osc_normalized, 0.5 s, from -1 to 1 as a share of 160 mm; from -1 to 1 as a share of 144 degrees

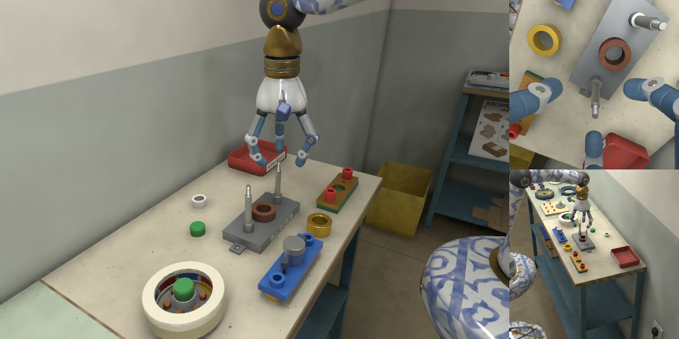R 515 80 147, -1 -2 -100, 100 -1 -1, 61, tips 0 -40 147, 33 19 146, -33 19 146. Base. Camera 252 610 431, 46 -75 -47, -86 -52 0

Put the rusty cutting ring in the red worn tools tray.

[0.079, 0.174, -0.367, 0.002, -0.004, 0.000, 0.16, 0.000, 0.006, 0.002, 0.011, 0.012, 0.010, -0.010, 0.002, 0.009, 0.000, 0.000, 0.000]
